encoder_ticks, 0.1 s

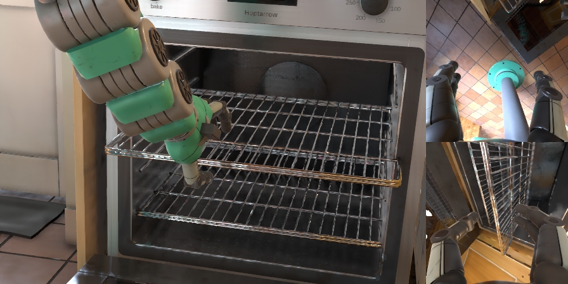R joints -56 29 34 17 102 16 -152, 752 102 260, 57 63 -53, 35 39 85, 63, tips 0 -41 145, 12 39 146, -12 39 147. L joints 7 7 -4 32 14 10 85, 467 258 502, 0 0 -100, 20 -98 0, 126, tips 0 75 145, 12 -74 147, -12 -74 147. Camera 404 -847 604, 33 89 -31, 94 -33 4
1408,2381,2436,2236,3211,2227,317,63,0,-41,145,12,39,146,-12,39,147,2129,2129,2008,2417,2202,2160,3015,126,0,75,145,12,-74,147,-12,-74,147

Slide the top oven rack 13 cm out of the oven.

1455,2349,2470,2262,3138,2215,220,64,0,-41,145,12,39,146,-12,39,147,2129,2129,2008,2418,2203,2159,3015,126,0,75,145,12,-74,147,-12,-74,147
